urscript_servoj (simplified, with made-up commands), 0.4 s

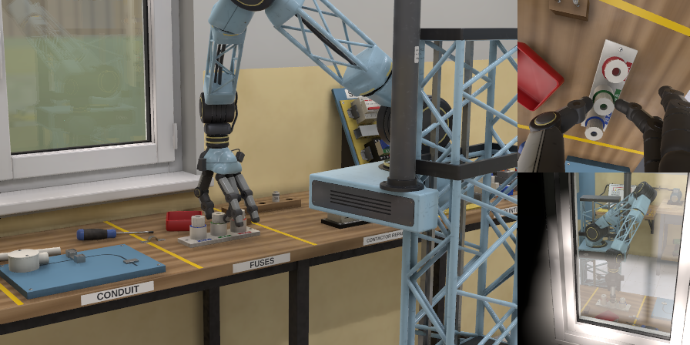R joints -71 47 -60 126 62 46 142, 530 200 70, -1 0 -100, -99 -11 1, 37, tips 0 -31 176, 30 101 174, 0 29 178, -30 99 174. Torso joints 472. Camera -1005 1473 547, 72 -67 -18, -68 -73 0
servoj([-1.2354, 0.8204, -1.0401, 2.2033, 1.0840, 0.7982, 2.4781])
rq_move(193)
set_thumb([0.000, -0.031, 0.176])
set_index([0.030, 0.101, 0.174])
set_middle([0.000, 0.029, 0.178])
set_ring([-0.030, 0.099, 0.174])
set_torso([0.472])

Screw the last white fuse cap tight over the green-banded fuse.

servoj([-1.2634, 0.8108, -1.0831, 2.2012, 1.0597, 0.8274, 2.4941])
rq_move(182)
set_thumb([0.000, -0.035, 0.176])
set_index([0.030, 0.122, 0.159])
set_middle([0.000, 0.033, 0.178])
set_ring([-0.030, 0.121, 0.160])
